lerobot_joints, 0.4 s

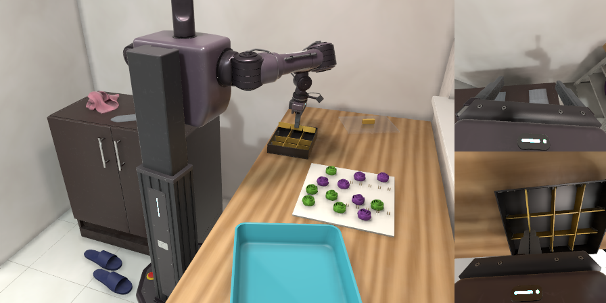R joints 92 33 -114 73 -67 10 32, 565 -221 72, -1 4 -100, -98 -17 0, 1. L joints 11 -1 7 120 38 -79 -49, 571 345 233, 73 18 -66, 8 -98 -18, 110. Torso joints 737. Base. Camera -956 -776 809, 75 46 -48, 51 -86 -2
{"right_j1.pos": 91.7, "right_j2.pos": 33.1, "right_j3.pos": -113.6, "right_j4.pos": 73.3, "right_j5.pos": -67.0, "right_j6.pos": 9.7, "right_j7.pos": 31.6, "right_grip.pos": 1, "left_j1.pos": 11.1, "left_j2.pos": -1.1, "left_j3.pos": 7.1, "left_j4.pos": 119.5, "left_j5.pos": 38.1, "left_j6.pos": -79.0, "left_j7.pos": -48.6, "left_grip.pos": 100, "t1.pos": 737.1, "forward.pos": 0.0, "left.pos": 0.0, "turn_left.pos": 0.0}

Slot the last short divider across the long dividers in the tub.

{"right_j1.pos": 91.0, "right_j2.pos": 31.9, "right_j3.pos": -114.2, "right_j4.pos": 72.4, "right_j5.pos": -66.9, "right_j6.pos": 8.4, "right_j7.pos": 32.0, "right_grip.pos": 0, "left_j1.pos": 11.1, "left_j2.pos": -1.1, "left_j3.pos": 7.1, "left_j4.pos": 119.5, "left_j5.pos": 38.1, "left_j6.pos": -79.0, "left_j7.pos": -48.5, "left_grip.pos": 100, "t1.pos": 737.1, "forward.pos": 0.0, "left.pos": 0.0, "turn_left.pos": 0.0}
